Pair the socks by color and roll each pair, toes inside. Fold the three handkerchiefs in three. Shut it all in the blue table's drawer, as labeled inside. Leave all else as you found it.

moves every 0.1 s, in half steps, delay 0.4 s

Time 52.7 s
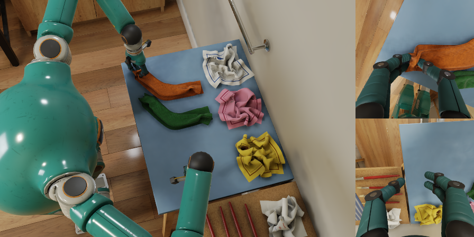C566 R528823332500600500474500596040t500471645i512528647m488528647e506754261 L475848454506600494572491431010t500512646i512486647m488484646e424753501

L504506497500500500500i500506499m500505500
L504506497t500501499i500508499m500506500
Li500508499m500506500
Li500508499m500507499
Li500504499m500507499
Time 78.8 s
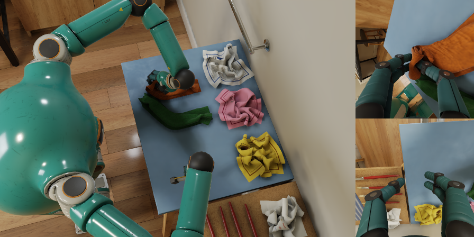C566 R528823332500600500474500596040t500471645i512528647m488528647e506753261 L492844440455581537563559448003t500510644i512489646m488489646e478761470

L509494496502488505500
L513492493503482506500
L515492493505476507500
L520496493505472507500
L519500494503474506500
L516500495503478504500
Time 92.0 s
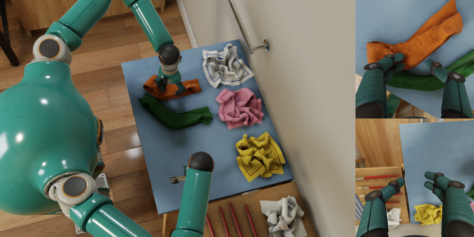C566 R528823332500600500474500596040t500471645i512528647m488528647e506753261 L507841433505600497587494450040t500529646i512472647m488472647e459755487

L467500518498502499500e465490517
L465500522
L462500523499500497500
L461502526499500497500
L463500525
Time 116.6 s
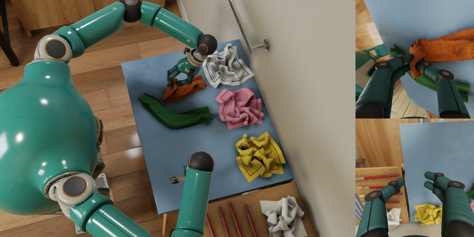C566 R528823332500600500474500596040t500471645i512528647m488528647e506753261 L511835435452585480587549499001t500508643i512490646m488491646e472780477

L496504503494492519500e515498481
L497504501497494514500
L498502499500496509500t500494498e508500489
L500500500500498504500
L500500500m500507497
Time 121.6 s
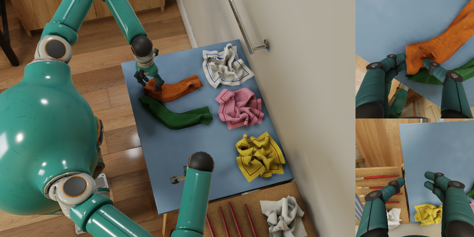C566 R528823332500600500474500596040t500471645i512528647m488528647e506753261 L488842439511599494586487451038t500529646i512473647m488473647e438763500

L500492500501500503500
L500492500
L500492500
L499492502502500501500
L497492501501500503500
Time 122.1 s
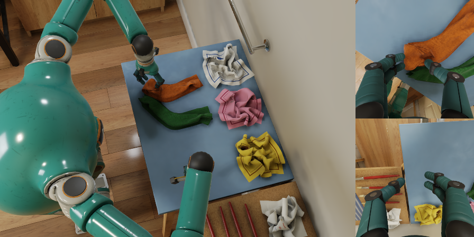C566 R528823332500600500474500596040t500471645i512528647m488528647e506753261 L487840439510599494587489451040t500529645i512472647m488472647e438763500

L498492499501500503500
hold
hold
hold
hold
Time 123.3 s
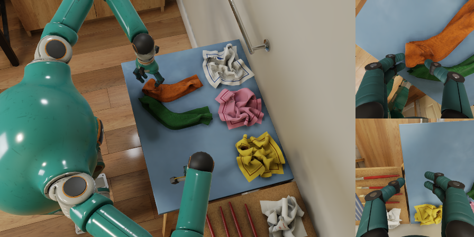C566 R528823332500600500474500596040t500471645i512528647m488528647e506753261 L487837439508600496587491451040t500529645i512472647m488472647e438767500

Le496548498
Le495552497
Le497556494
Le498558492
Le501560487
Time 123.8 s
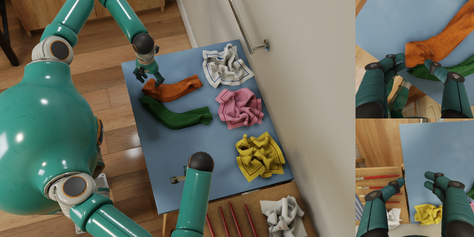C566 R528823332500600500474500596040t500471645i512528647m488528647e506753261 L487837439508600496587491451040t500529645i512472647m488472647e436779500

L496500503t500495500i500505500m500505500e494548490
L493502505497498496500e479522500
L491504509495498493500t500499500i500501500m500501500
L487504511494500490500t500496499i500504499m500504499
L484504512493500487500t500498500i500502500m500502500
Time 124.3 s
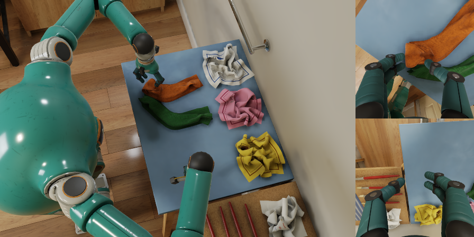C566 R528823332500600500474500596040t500471645i512528647m488528647e506753261 L487837439508600496586491450040t500529645i512472647m488472647e436792499

L484506512493500485500t500494499i500505499m500505499
L486510513492500482500t500500501i500500501m500500501
L487510511491500484500i500499500m500499500
L489510508493500485500
L494512503493500485500t500501500i500499500m500499500
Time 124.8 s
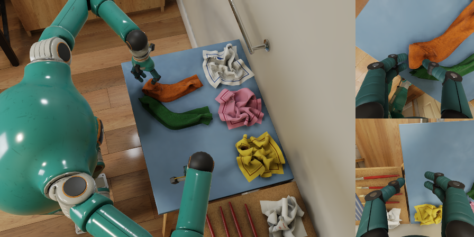C566 R528823332500600500474500596040t500471645i512528647m488528647e506753261 L484838441517598490586481452028t500523645i512478646m488478646e422791502

L496512503493502487500
L499514502
L500516500499500497500
L503514499
L505510498501500503500
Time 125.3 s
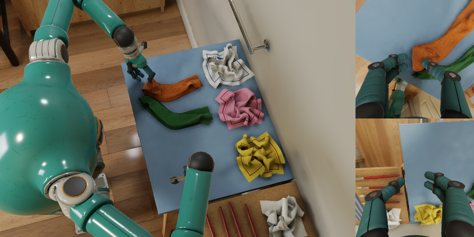C566 R528823332500600500474500596040t500471645i512528647m488528647e506753261 L482841443530594483582466454029t500523646i512477646m488477646e410787504

L510506494503500506500
L516504491503500506500
L517502489503500506500
L514502492506500510500
L508506493507500515500
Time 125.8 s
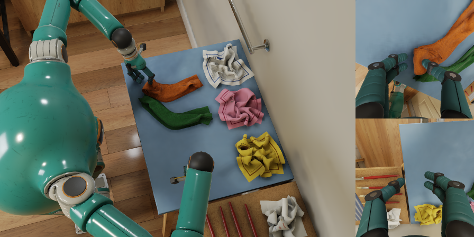C566 R528823332500600500474500596040t500471645i512528647m488528647e506753261 L483845443531593482581464454029t500524646i512477647m488477647e410790503

L505508496509500516500
L504506497508500514500
L503504499504500509500
hold
hold
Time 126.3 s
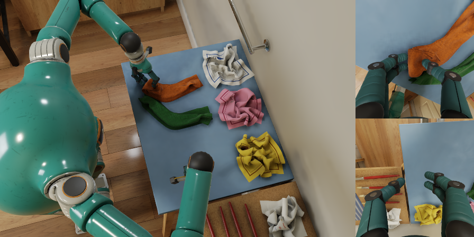C566 R528823332500600500474500596040t500471645i512528647m488528647e506753261 L486846441522597487584475452029t500524646i512477647m488477647e421796501

hold
L501500498499500497500t500495500i500505500m500505500
L504500497498500495500
L505500498497500494500t500495500i500505500m500505500
L505500498496500491500t500495500i500505500m500505500
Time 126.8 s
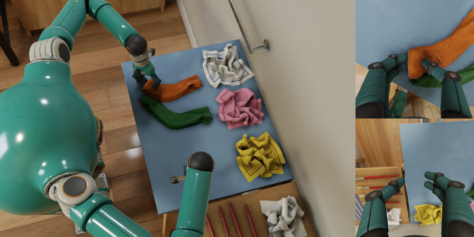C566 R528823332500600500474500596040t500471645i512528647m488528647e506753261 L486847441517598490585481451029t500524646i512477647m488477647e424798500

L505502498494500490500t500495500i500505500m500505500
L504500497494500490500t500495500i500505500m500505500
L504500497t500495500i500505500m500505500
Lt500495500i500505500m500505500
L504500497t500494500i500505500m500505500
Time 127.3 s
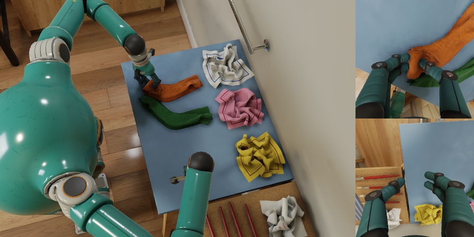C566 R528823332500600500474500596040t500471645i512528647m488528647e506753261 L488847440523596487584473452015t500516646i512484647m488484647e421797500

L504498497t500494500i500506500m500506500
L503498499501498503500t500494500i500506500m500506500
L503500499t500495499i500507499m500507499
L503500499502500501500t500497499i500508499m500508499
Lt500497498i500509498m500509498
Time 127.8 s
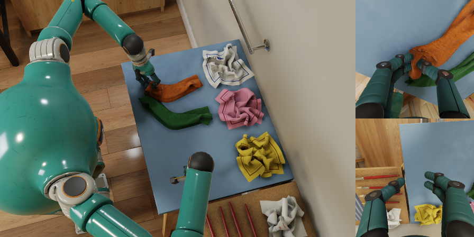C566 R528823332500600500474500596040t500471645i512528647m488528647e506753261 L488846439526596485583470452003t500510647i512490647m488490647e420798500

Lt500491496i500506497m500506497
Lt500486495i500508496m500508496
Lt500482492i500511494m500511494
hold
hold
L501496498502500505500t500483493
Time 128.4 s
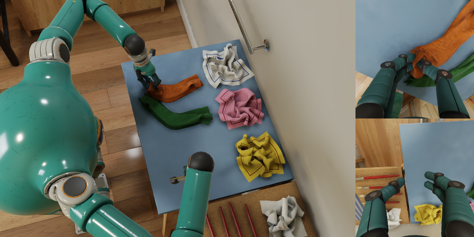C566 R528823332500600500474500596040t500471645i512528647m488528647e506753261 L489846439525596486583472453001t500511647i512493648m488492648e422798500

L501490498504500509500
L505482496507500513500
L506478494509500516500
L507476495510500519500
L510478494511500522500
L510480494511500522500e565482481
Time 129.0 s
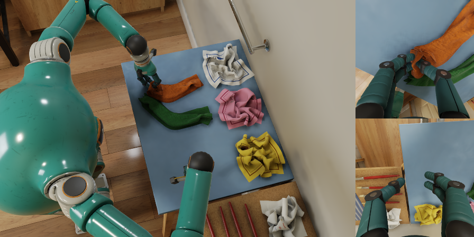C566 R528823332500600500474500596040t500471645i512528647m488528647e506753261 L489844439519598489585478452000t500510647i512492648m488492648e427798499

L510482494511500522500e561470485
L510484494511496522500e559466484
L510488494511492522500e555470482
L512488495509488521500e550470479
L515490494508488523500e549472477
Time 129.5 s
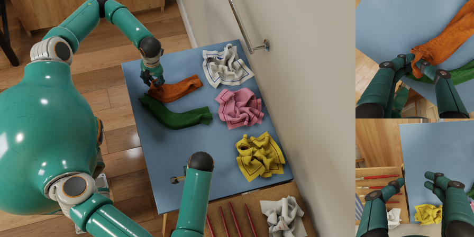C566 R528823332500600500474500596040t500471645i512528647m488528647e506753261 L491839438502600499587498451000t500509647i512492648m488492648e441797495

L516492495508488523500e548472474
L516494495511488522500e547474473
L516494495511486522500e546474470
L516496495508486523500e540476472
L516500495506486522500e536478472
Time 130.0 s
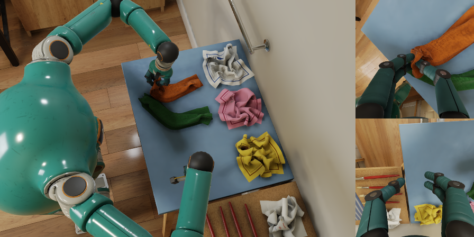C566 R528823332500600500474500596040t500471645i512528647m488528647e506753261 L494835437478597508589523461000t500509647i512492648m488492648e458787488

L518502496505484521500e532478474
L521504495501484519500e531482473
L523506495498482520500e529486472
L525506496498482520500e531486469
L523510496501482519500e529492468
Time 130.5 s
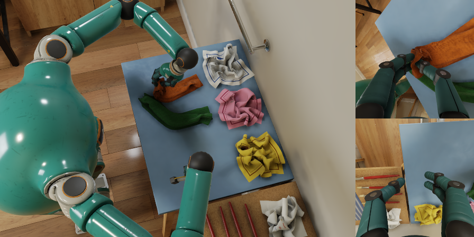C566 R528823332500600500474500596040t500471645i512528647m488528647e506753261 L498834436457590511586544476000t500509647i512492648m488491648e469780481

L520512497501482519500e526494469
L514512499500482521500e524496470
L510514499501484519500e523498471
L505514498503488515500e520498472
L503518499505492512500e515500476
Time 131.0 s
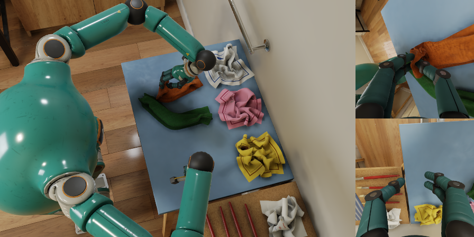C566 R528823332500600500474500596040t500471645i512528647m488528647e506753261 L503836434442581503581558489000t500508647i512492648m488491648e475778474

L500518500507496508500e514502478
L498516499505498507500e510504482
L500508500504498505500e507498488
L500506500e504498493
L500502500500500500500
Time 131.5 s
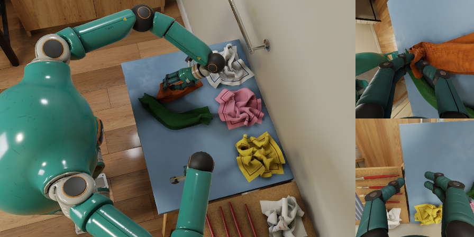C566 R528823332500600500474500596040t500471645i512528647m488528647e506753261 L505841434430571498571570500000t500508647i512492648m488491648e481778465

hold
hold
hold
L502500501499500493500t500486494i500512495
L502500501501500482500t500494496i500505497m500505497e490472522
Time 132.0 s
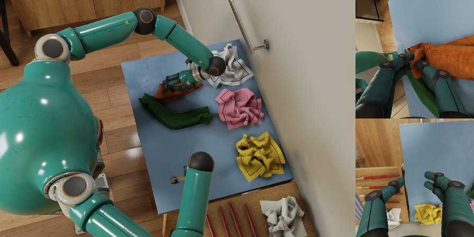C566 R528823332500600500474500596040t500471645i512528647m488528647e506753261 L505842434428570498570572502000t500508647i512492648m488491648e482777463

L503498499501500473500t500509498i500492498m500492498e483454532
L503496499500500466500t500519499i500483499m500483499
L504496500501500462500t500520499i500481499m500482499
L506498501502500460500t500513500i500487500
L506500501502500462500t500505500m500495500
L506498501501500464500
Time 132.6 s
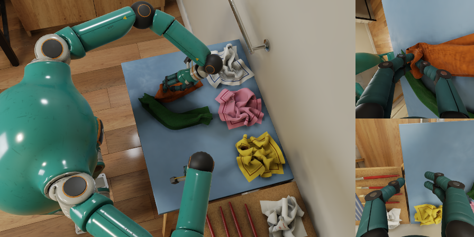C566 R528823332500600500474500596040t500471645i512528647m488528647e506753261 L506842434439579498579561502007t500512645i512488647m488488647e479770470

L506500501501500464500
L506502501501500464500
L506502501500500466500
L506502501500500466500
L507502499501500469500
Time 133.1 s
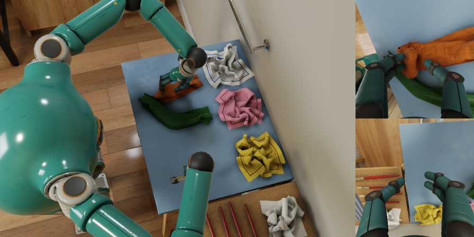C566 R528823332500600500474500596040t500471645i512528647m488528647e506753261 L508842434471596500596529502038t500529645i512473647m488473647e469763480

L504502500500498470500
L504504500500500470500
L502504501501500473500
L500504500502500476500i500501500
L497504501501500482500
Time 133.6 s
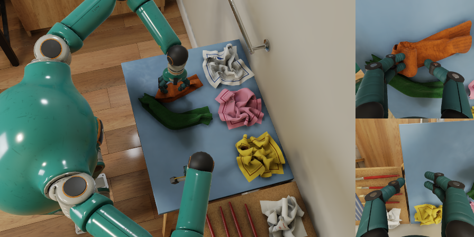C566 R528823332500600500474500596040t500471645i512528647m488528647e506753261 L510843434499600500600501502038t500529645i512473647m488473647e463761486

L497502501501500489500
L500500500500500496500
hold
L500502500
hold
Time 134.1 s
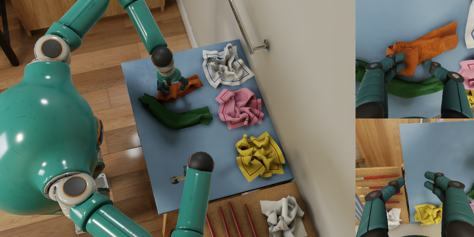C566 R528823332500600500474500596040t500471645i512528647m488528647e506753261 L511843434523597501597477502038t500529645i512473647m488473647e456761491

hold
Li500499500
L500502500
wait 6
L496500500500500491500t500495500i500504500m500505500
L491500500502500480500
L488500500502500476500t500495500i500504500m500505500
L490500501499500477500t500495500i500504500m500505500
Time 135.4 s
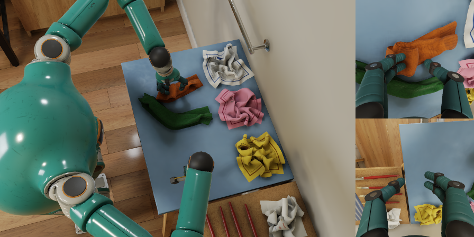C566 R528823332500600500474500596040t500471645i512528647m488528647e506753261 L511844434524597501597476502038t500529645i512473646m488473647e456761491

L490500501499500477500t500495500i500504500m500505500
L490500501502500476500t500495500i500504500m500505500
L489502499502500476500t500495500i500504501m500505500
L491502500501500478500t500495500i500503501m500505500
L491502500501500478500t500495500i500504500m500505500
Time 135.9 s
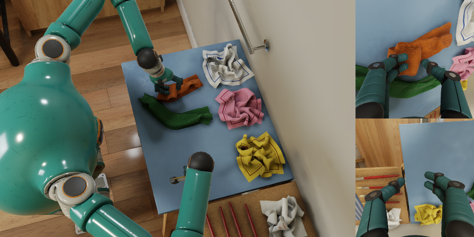C566 R528823332500600500474500596040t500471645i512528647m488528647e506753261 L508843434543590501590457502023t500521645i512480646m488481646e450764495

L492504498501500478500t500495500i500505500m500505500e490516506
L493506496500500479500t500496500i500504500m500504500e514484492
L495504497501500487500t500499500i500501500m500499500e533450482
L497500501499500502500t500496498i500502499m500503499e527448480
L501502503500500516500t500492497i500505499m500506498e516458488
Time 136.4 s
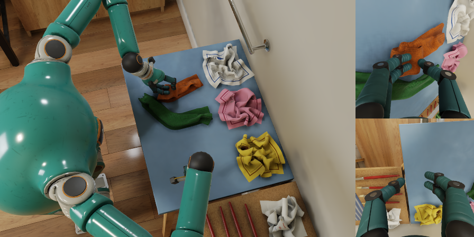C566 R528823332500600500474500596040t500471645i512528647m488528647e506753261 L506843434561579502579439502008t500513645i512487646m488488646e445769497

L503504504501500528500t500490496i500506498m500508497
L504502500499500536500
L505500498498500538500i500503499
L507500499499500538500t500499500i500501500m500501500e526456473
L507502499499500538500t500501501i500499501m500500501
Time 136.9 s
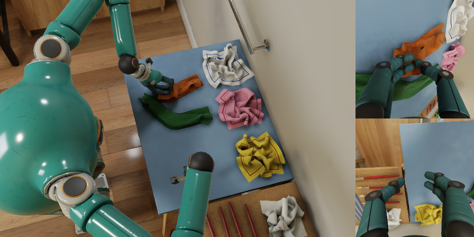C566 R528823332500600500474500596040t500471645i512528647m488528647e506752261 L505844434557582502582443502000t500505643i512493645m488494645e451757493

L507500499498500538500i500498501m500499501
L506500501498500538500t500502501
L504502500499500536500t500502501i500498501m500499501
L501502498499500522500
Lt500502501i500498501m500498501
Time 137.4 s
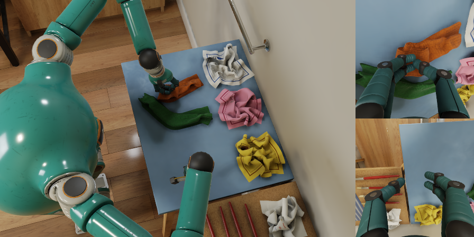C566 R528823332500600500474500596040t500471645i512528647m488528647e506753261 L506845434526597501597474502000t500505643i512494645m488495645e458748486

Li500498501
Lt500502501
hold
L500500500501500503500i500498501
L500500500500500516500
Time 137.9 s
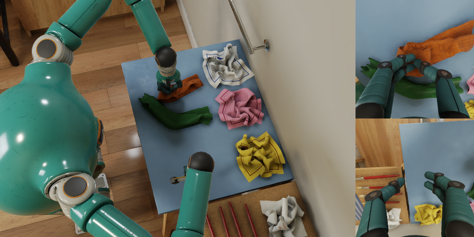C566 R528823332500600500474500596040t500471645i512528647m488528647e506753261 L507845434509600500600491502000t500506644i512493645m488494646e462747483

L500500500500500530500e529504477
L502500501499500536500
L504500500498500538500
L504502500498500538500
L505500498498500538500
L505500498500500537500
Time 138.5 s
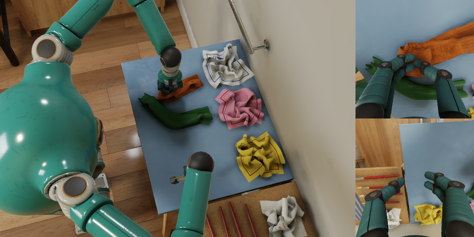C566 R528823332500600500474500596040t500471645i512528647m488528647e506753261 L506844434494600500600506502000t500507645i512492646m488493646e467748479

L504500500500500534500
L503500499499500522500
L500500500
hold
hold
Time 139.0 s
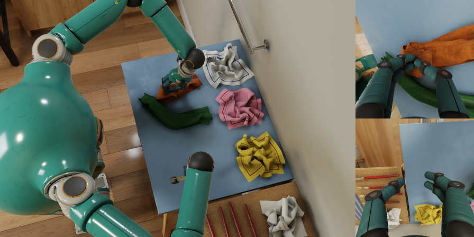C566 R528823332500600500474500596040t500471645i512528647m488528647e506753261 L507844434463593499593537502000t500507645i512492646m488493646e475755472

hold
L500500500500500504500t500502500i500499500
L497498501500500509500t500507501i500493501m500493501
L496498500t500518501i500483501m500482501
L494498499500504500500t500524501i500478500m500477500
